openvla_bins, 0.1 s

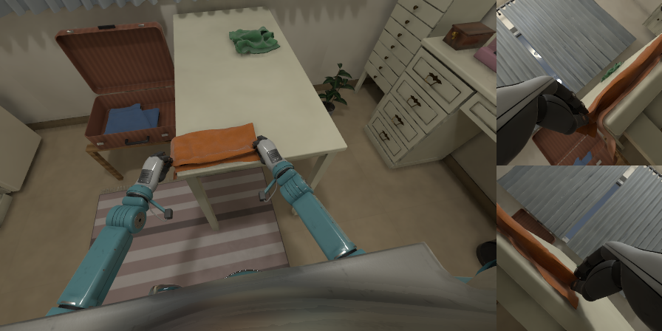R 32 -56 714, -28 -16 95, -29 -93 -24, 0, tips 14 45 122, 21 56 125, 4 53 123. L -265 -6 685, 7 -20 98, -8 97 21, 0, tips 16 -44 123, 22 -55 125, 5 -52 123. Base. Head -10 58. Camera 1376, 0 -53 -85

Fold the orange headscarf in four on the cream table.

128 128 126 128 128 128 0 128 127 130 128 129 129 128 128 128 128 128 127 128 128 128 0 128 130 129 128 126 129 128 127 128 128 128 128 128 128
